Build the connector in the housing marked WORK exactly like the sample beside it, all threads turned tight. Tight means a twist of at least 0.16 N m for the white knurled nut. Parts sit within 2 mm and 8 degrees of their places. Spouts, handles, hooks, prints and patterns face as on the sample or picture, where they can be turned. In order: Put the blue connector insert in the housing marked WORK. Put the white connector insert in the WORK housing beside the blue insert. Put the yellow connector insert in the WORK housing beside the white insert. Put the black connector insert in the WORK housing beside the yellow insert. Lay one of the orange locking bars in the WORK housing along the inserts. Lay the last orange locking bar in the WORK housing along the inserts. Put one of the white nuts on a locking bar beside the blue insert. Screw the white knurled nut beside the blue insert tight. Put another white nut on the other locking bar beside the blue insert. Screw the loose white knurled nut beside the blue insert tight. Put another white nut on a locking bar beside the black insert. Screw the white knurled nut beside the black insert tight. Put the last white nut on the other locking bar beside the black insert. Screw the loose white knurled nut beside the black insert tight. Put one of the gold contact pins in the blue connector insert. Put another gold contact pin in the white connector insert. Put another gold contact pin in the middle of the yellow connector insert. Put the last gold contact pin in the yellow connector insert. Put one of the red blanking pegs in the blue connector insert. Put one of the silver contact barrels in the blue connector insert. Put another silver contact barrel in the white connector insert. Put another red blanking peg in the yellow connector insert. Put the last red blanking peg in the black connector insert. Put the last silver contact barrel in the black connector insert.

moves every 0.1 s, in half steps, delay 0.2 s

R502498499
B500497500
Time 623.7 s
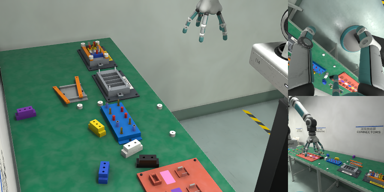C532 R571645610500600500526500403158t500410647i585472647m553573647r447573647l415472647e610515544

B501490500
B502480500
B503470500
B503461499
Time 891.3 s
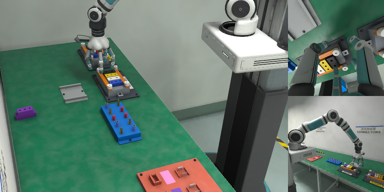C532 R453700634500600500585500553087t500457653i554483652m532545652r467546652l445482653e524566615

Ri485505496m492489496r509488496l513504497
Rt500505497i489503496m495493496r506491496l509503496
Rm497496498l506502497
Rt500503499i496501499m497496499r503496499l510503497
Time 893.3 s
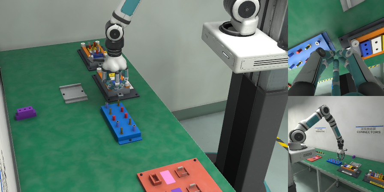C532 R476697579500600501583500555016t500484646i515495646m509513646r491513646l486495646e533550585

R509522483
R505522494
R502514499
R501508502
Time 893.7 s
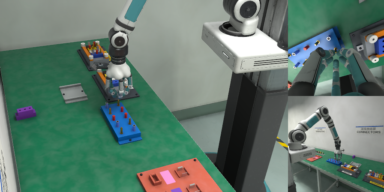C532 R480701570500600500583500556018t500483647i516495647m510514646r490514646l484495647e532551581

hold
hold
hold
hold
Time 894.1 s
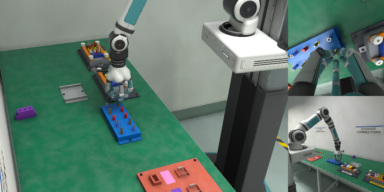C532 R480703570500600500583500556018t500483647i516495647m510514646r490514646l484495647e531553580

hold
hold
hold
R501498504
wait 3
R502504503
R502510503
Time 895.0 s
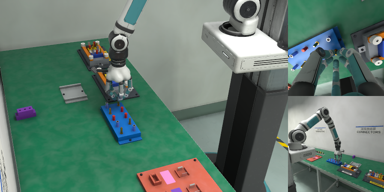C532 R480703570500600500583500556018t500483647i516495647m510514646r490514646l484495647e531553580

R502518503
R501522502
R501518502
R501508502
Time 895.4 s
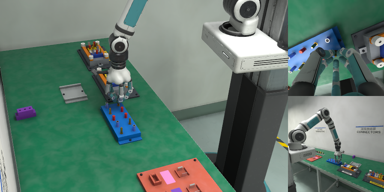C532 R480707570500600500583500556018t500483647i516495647m510514646r490514646l484495647e530555580

R501502502
hold
hold
hold
hold
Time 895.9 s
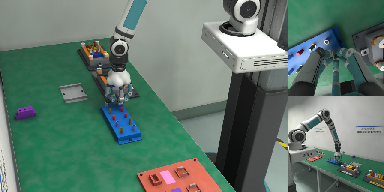C532 R480709570500600500583500556018t500483647i516495647m510514646r490514646l484495647e528557580

Rt500503500i497501500m498498500r502498500l503501500
Rt500505500i495502500m497497500r502496500l505501500
Rt500505500m497496500r503496500
Rt500505500i495502500m497496500r503496500l505502500
Rt500505500i494502500m497496500r503496500l505502500
Rt500505500i494502500m497495500r503496500l506502500
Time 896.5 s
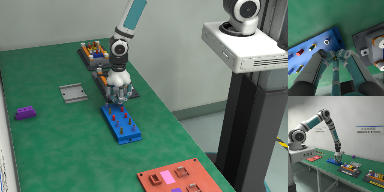C532 R480709570500600500583500556010t500487647i512496647m508511647r492511647l488496647e528557580

Rt500506499i492502501m496495499r504495499l508502501
Rt500506496i489503494m495492495r506492495l510503494
Rt500518487i473509477m485479480r516479480l526508478
Rt500528477i461513458m478469464r523468464l538512459
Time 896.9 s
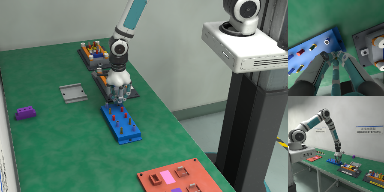C532 R480708570500600500583500556005t500490648i509497650m506509648r493509648l490497650e528556580

R501496502t500530475i459514455m476467461r524467460l541513456
R501490502i460513457m477468462l539513459
R502478503i460513458
R501462504
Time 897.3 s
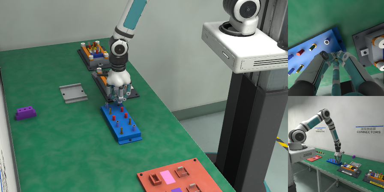C532 R480708570500600500583500556001t500492646i508498647m505507646r495508646l492498647e528556580

R501450514
R503444530
R503450553
R501464577
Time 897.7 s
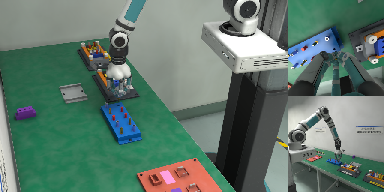C532 R480700572500600500583500556001t500492646i508498647m505507646r495508646l492498647e532551581

R502480594
R502492602
R503498596t500528477i460513457r522467461
R502498584
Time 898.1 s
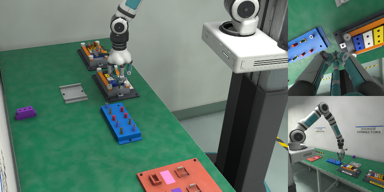C532 R480693590500600499583501556001t500492646i508498647m505507646r495508646l492498647e536546590

R501498567
R502498549
R502502529
R501506514
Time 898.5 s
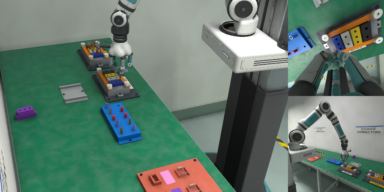C532 R480693607500600499583501556001t500492646i507498647m505507646r495508646l491498647e537546600

R502508506
R501506502
hold
R502500499
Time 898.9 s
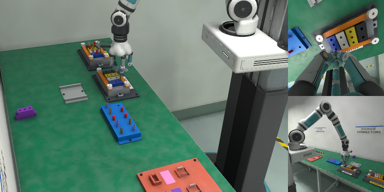C532 R480695610500600500583500556001t500492646i508498647m505507646r495508646l492497647e536547602

hold
hold
R501498502
hold
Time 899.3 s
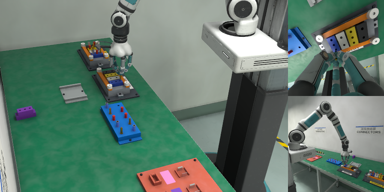C532 R480695609500600500583500556001t500492646i508498647m505507646r495508646l492497647e535547602

hold
hold
R500500503
R497502502i460514457m477468464r522466462
R498504501
